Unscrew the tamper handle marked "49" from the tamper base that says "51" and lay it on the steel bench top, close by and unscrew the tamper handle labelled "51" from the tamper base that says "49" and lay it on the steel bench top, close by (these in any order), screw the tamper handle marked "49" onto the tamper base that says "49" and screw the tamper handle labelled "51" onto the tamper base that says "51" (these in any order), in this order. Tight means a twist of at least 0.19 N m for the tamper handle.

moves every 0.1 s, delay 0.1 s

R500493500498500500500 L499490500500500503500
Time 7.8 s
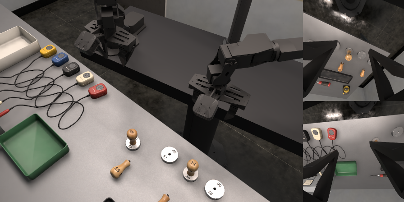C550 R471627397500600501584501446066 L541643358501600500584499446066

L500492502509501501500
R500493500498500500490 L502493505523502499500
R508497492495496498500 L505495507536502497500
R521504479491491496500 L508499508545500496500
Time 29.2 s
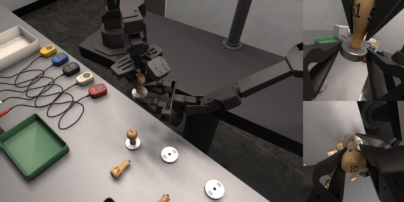C550 R490637380505600496561500579026 L487645381402501522522502598049

R498477501490421504500
R498477500489421504500
R499477500489421504500
R499477500489421504500
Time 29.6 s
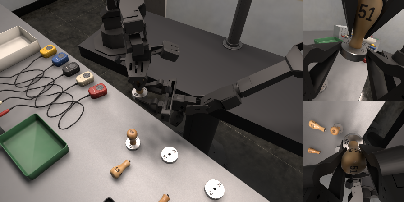C550 R490637380505600496477505597026 L487645382402501522522503598049

R499477501490422504500
R499477501490422504500
R499477501490421504500
R499478501491434503500
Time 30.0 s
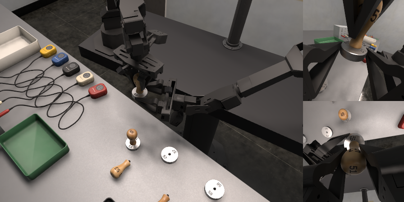C550 R490637379505600495416507554025 L487645382402501522522502598049

R499478501492458502500
hold
hold
R499478501494498499512
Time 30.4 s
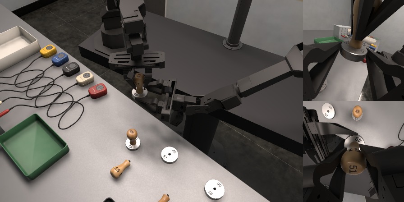C550 R490637379505600495400505499025 L487645382402501522522502598049

hold
hold
hold
R499479502495503498500
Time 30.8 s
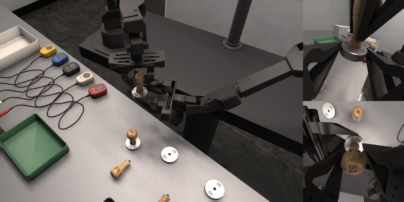C550 R490637379505600495400505497037 L487645382402501522522502598049

R499479502496524497500
R500479502498549495500
R500479502499568494500
R499479502500577493500
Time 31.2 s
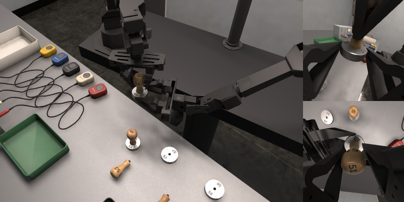C550 R490637379505600495404506528037 L487645382402501522522502598049

R499479502500579493500
R498479503500579493500
R498479503500579493500
R498479503500579493500
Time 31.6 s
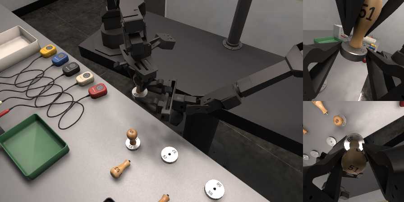C550 R490637379505600495471506595037 L487645382402501522522502598049

R498479503500580493500
R498479503500580493500
R499480503500580493500
R499480503501580493500
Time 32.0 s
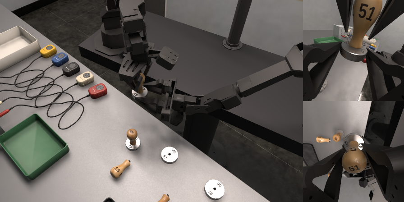C550 R490637379505600495547502588037 L487645382402501522522502598049

R499480503501580493500
R499480503500580493500
R499480502500579493500
R499480501500579493500
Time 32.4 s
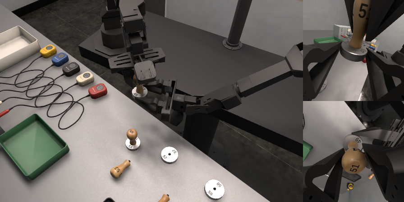C550 R490637380505600495600496507037 L487645382402501522522502598049

R499480501500579493500
R499480501500580493500
R499480501500580493500
R499479501500579493500
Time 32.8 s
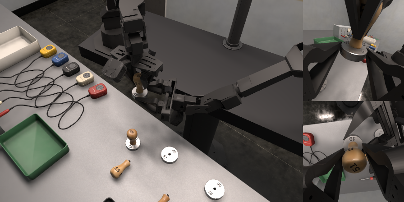C550 R490637380505600496568493427037 L487645382402501522522502598049

R499479501499579493500
R498479501499579493500
R498479501499579493500
R498480501500579493500
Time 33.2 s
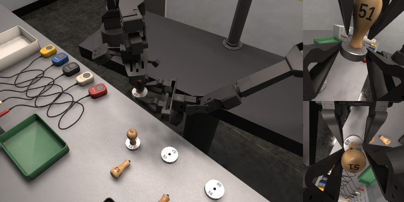C550 R490637380505600495497495400037 L487645382402501522522502598049

R499480501500579493500
R499480501499575493500
R499480501498555495500
hold
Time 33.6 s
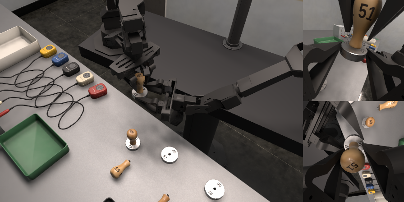C550 R490637380505600495418501443037 L487645382402501522522502598049

hold
hold
R500487500497500502500
R501492498499498505500
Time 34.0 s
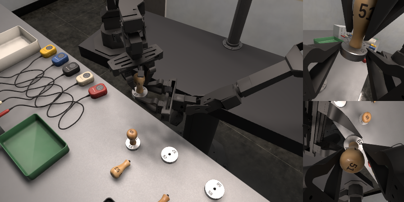C550 R490637380505600495413502451037 L487645382402501522522502598049

R502493498
R503495498500498503463
R502496498
hold
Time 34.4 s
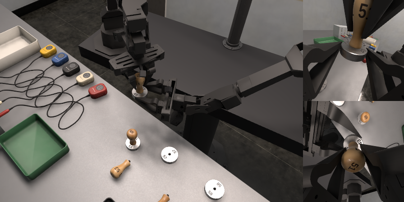C550 R490636380501600495413498450027 L487645382402501522522501598049

hold
R501495498498496501500
R501495498498475502500
R501494498498451503500
R501494498498431503500
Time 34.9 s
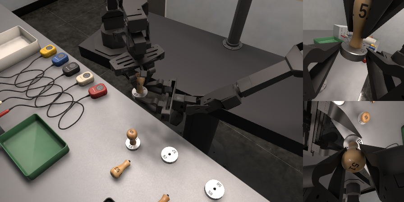C550 R490636380500600496420498440027 L487645382402501522522501598049

R501494497498423504500
R500494498498421504500
R500494498498421504500
R500494498498421504500
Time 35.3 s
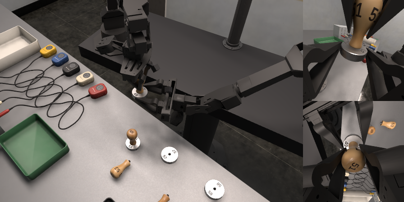C550 R490636379500600496481496402027 L487645382402501522522501598049

R500494498498421504500
R500494498498421504500
R500494498498421504500
R500495498498421504500
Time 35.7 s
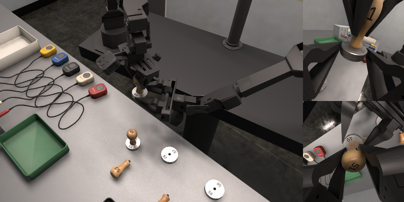C550 R490636379500600496564496423027 L487645382402501522522501598049

R500495498498421504500
R500495498498421504500
R500495498498421504500
R500494498498421504500
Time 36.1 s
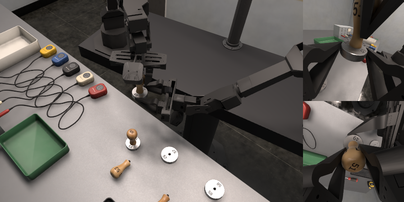C550 R490636379500600495599500512027 L487645381402501522522501598049

R500494499498421504500
R500494499498421504500
R500493499498421504500
R500493499498420504500
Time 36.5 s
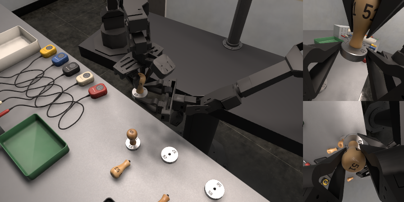C550 R490636379500600496553504584027 L487645381402501522522502598049

R500493498497420504500
R500493498497421504500
R500493498497421504500
R500492498497421504500
